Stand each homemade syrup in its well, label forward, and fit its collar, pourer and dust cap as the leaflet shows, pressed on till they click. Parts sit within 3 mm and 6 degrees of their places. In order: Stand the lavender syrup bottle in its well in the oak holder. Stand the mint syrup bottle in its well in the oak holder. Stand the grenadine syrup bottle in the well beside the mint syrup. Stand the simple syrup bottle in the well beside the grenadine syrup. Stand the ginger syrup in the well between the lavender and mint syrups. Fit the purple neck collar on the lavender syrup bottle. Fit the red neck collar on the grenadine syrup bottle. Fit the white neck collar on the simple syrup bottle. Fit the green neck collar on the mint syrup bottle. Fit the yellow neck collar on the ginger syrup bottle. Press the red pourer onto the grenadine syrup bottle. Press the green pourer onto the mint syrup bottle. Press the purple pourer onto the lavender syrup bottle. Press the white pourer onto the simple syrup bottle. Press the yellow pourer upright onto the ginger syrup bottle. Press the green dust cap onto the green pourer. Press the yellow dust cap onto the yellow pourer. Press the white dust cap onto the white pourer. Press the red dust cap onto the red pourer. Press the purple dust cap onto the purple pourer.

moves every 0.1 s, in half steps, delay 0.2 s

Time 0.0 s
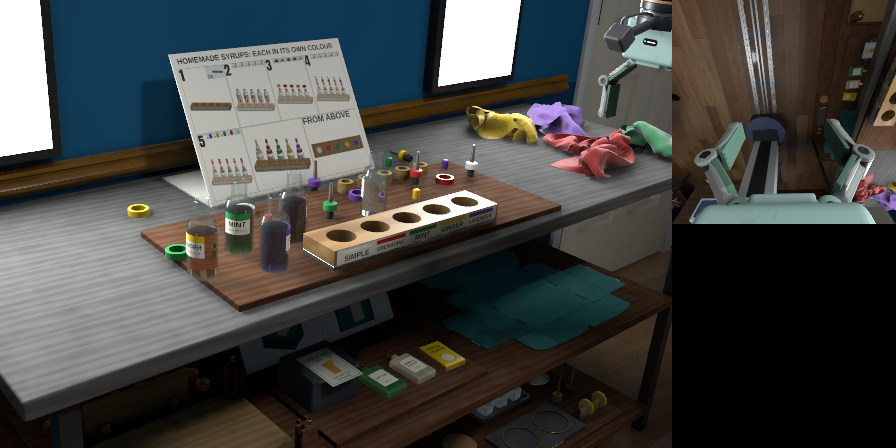C522 R600563501500600500436500576096e623513509

hold
B502500500
B506500500
B512500500
B518500500
B525500500
B531500500
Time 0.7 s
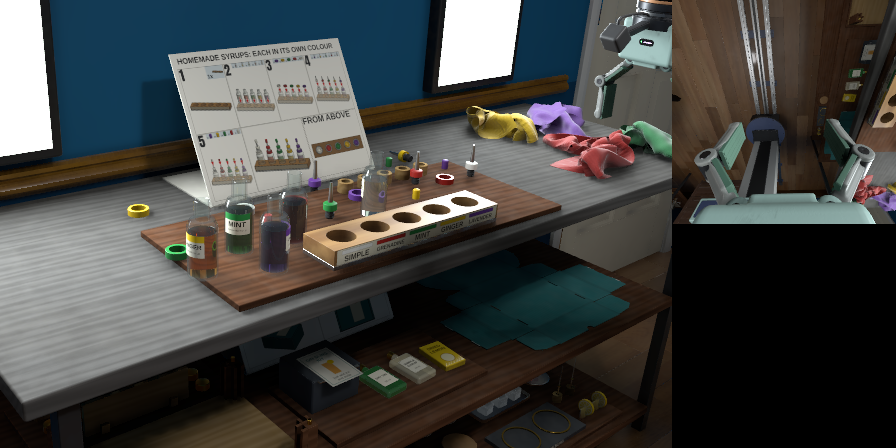C522 R598563499500600500436500576096e621513508

B536500500
B541499500
B546499500
B551500500
B555500499
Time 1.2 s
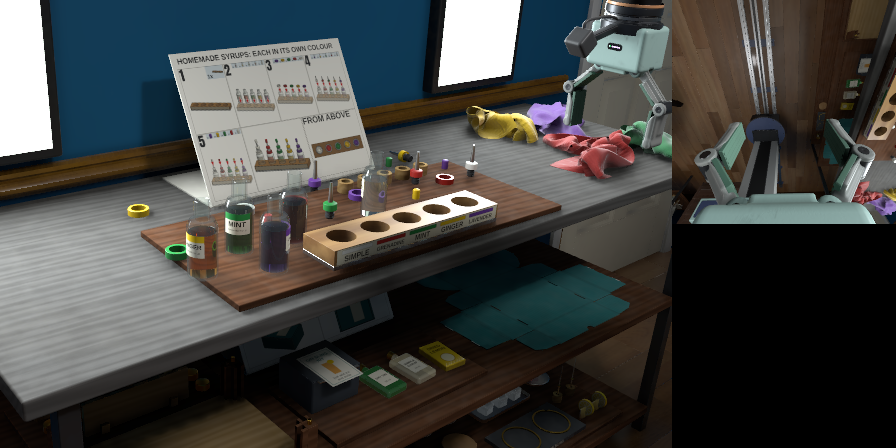C522 R581563486500600500436500576096e604513494

B559500499
B563500500
B566500500
B569499500
B571499500
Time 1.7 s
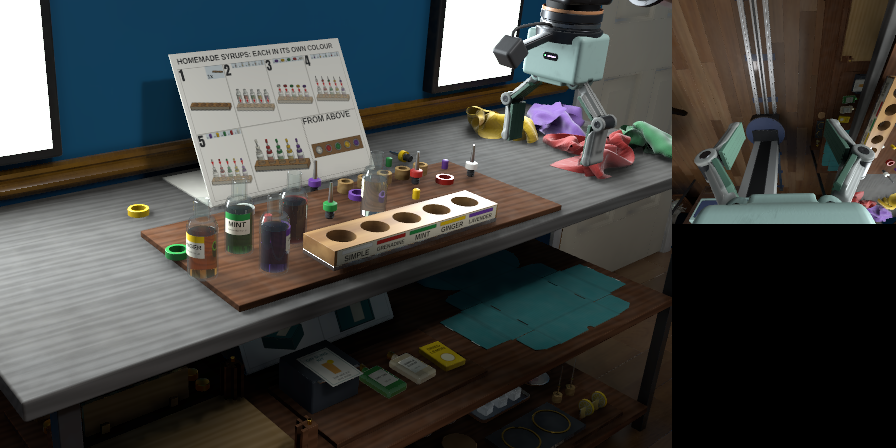C522 R560563467500600500436500577096e585513478

B573500500
B574500500
B575500500
B576500499
B575500499
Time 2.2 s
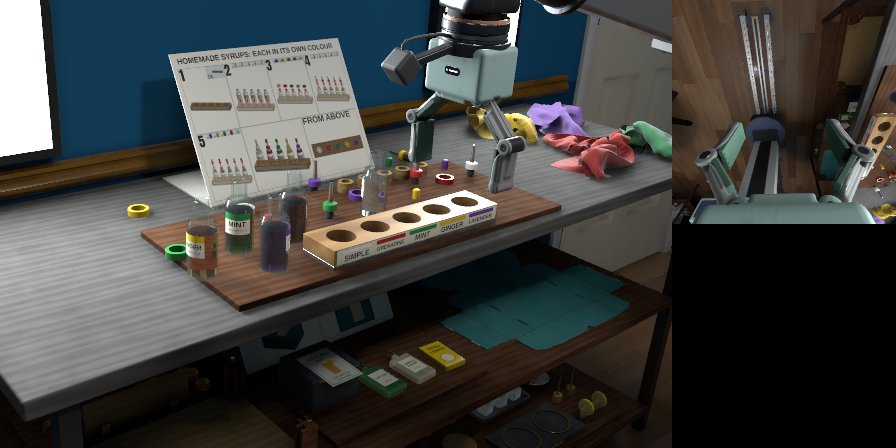C522 R530563443500600500436500577096e556513454

B574500500
B573499500
B572499500
B569500500
B566500500
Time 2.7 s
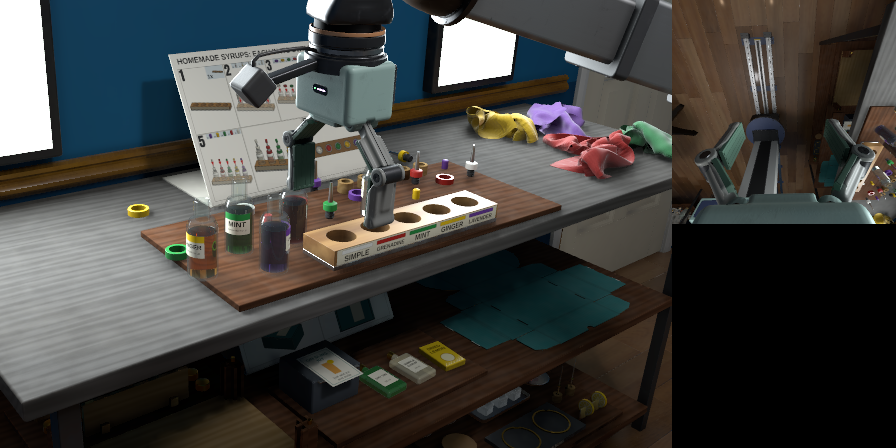C522 R499563417500600500436500577096e525513428

B563500500
B560500499
B556500499
B551500500
B546500500
